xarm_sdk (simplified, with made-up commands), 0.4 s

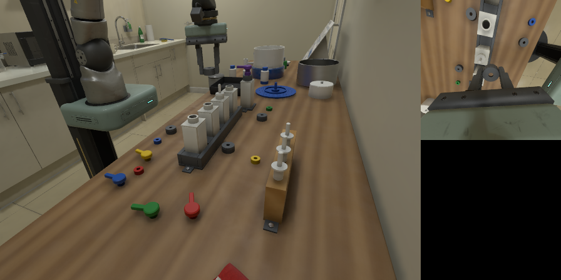R 464 16 194, 1 0 -100, -97 -26 -1, 35. Base. Camera 727 -604 330, -36 80 -49, 93 37 -7
arm.set_servo_cartesian([464.3, 16.1, 194.3, -179.5, 0.0, -75.0])
arm.set_gripper_position(270)
base.move(0.0, 0.0, 0.0)

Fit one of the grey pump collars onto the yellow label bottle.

arm.set_servo_cartesian([496.7, 9.5, 183.6, -179.7, 0.1, -66.7])
arm.set_gripper_position(233)
base.move(0.0, -0.2, 0.0)
